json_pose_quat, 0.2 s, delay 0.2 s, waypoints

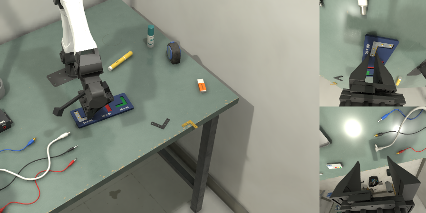R 398 -292 121, 8 4 -100, 0 100 4, 75. L 293 224 23, -7 19 -98, -99 11 9, 16. Camera 1311 -261 1280, -54 41 -73, 58 81 4
{"right": {"position": [0.398, -0.292, 0.121], "rotation": [0.039, -0.001, 0.999, 0.018], "gripper": 0.075}, "left": {"position": [0.293, 0.224, 0.023], "rotation": [0.037, -0.659, 0.745, 0.093], "gripper": 0.016}}

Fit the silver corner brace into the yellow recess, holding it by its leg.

{"left": {"position": [0.295, 0.223, 0.031], "rotation": [0.036, -0.658, 0.746, 0.098], "gripper": 0.029}}
